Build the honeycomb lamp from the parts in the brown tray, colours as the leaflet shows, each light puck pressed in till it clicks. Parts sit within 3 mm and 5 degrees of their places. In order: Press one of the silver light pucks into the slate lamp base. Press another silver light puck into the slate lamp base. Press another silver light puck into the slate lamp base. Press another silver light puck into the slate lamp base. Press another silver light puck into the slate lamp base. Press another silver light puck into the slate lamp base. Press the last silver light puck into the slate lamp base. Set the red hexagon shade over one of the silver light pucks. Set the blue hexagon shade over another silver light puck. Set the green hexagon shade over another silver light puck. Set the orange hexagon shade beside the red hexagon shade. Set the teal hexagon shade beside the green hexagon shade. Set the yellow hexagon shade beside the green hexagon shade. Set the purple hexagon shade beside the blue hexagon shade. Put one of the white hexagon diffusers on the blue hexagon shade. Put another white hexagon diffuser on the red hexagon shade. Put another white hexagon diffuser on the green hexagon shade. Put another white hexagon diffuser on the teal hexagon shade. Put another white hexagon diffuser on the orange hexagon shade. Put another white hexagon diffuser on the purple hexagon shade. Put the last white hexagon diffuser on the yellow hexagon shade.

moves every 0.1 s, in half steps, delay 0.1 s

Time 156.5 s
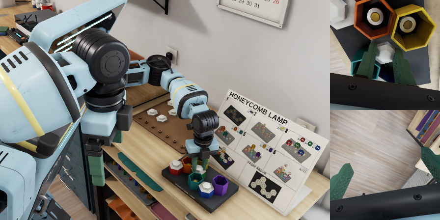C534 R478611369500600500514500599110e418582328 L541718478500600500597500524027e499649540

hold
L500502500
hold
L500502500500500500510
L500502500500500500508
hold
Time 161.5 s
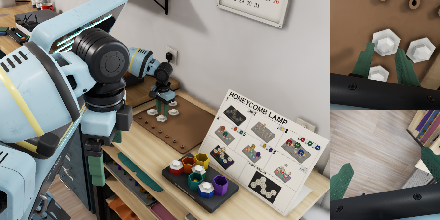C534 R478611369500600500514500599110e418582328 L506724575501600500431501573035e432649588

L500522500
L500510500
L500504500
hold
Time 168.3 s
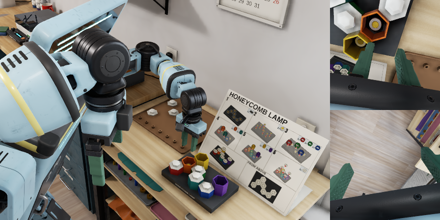C534 R478611369500600500514500599110e418582328 L532706498501600499430502572035e486643560

L484508602
L484508602
L484510604
L486510602
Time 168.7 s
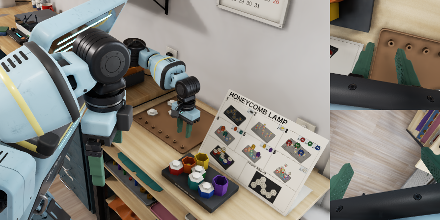C534 R478612369500600500514500599110e418582328 L528708520501600499430501572035e471645573

L488512602
L488512602
L488512602
L488512604
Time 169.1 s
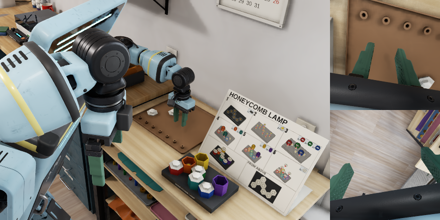C534 R478611369500600500514500599110e418582328 L524711542501600499431501572035e458647581

L490514602502502500500
L492516602
L492518602
L492518602
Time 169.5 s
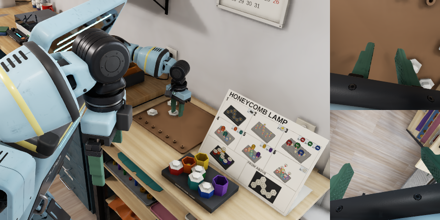C534 R478611369500600500514500599110e418582328 L522714565501600500431501573035e448648584

L492522598
L494522582
L496524558
L498518532
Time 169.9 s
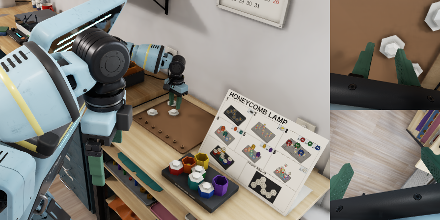C534 R478611369500600500514500599110e418582328 L520718585500600500431501573035e445648585

L500508512
hold
hold
L500518498
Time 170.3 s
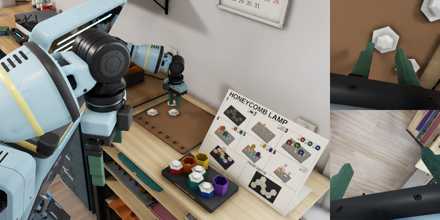C534 R478611369500600500514500599110e418582328 L520720590501600500431500573035e445648585

L500534498
L500540498
L500534500
L500522500
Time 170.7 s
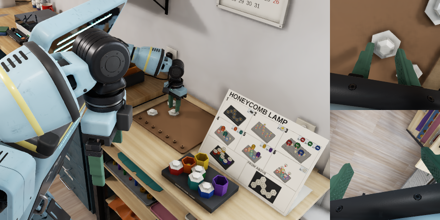C534 R478611369500600500514500599110e418582328 L520726589500600500431500573035e446649585

L500510500
hold
hold
L500500500500498500495
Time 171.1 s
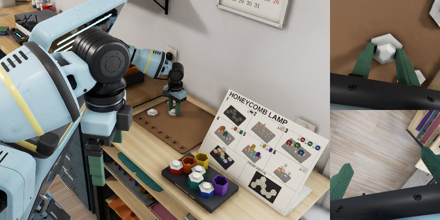C534 R478611369500600500514500599110e418582328 L520729589501600500431500573035e447650585

hold
L500500500500500500495
hold
L500500500500500500495
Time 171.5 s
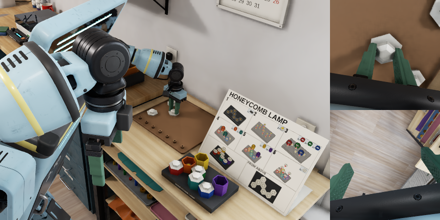C534 R478611369500600500514500599110e418582328 L520729589501600500431500572027e447650585

hold
L500496500500500500495
L500478500500500500504
L502458492
L504452462
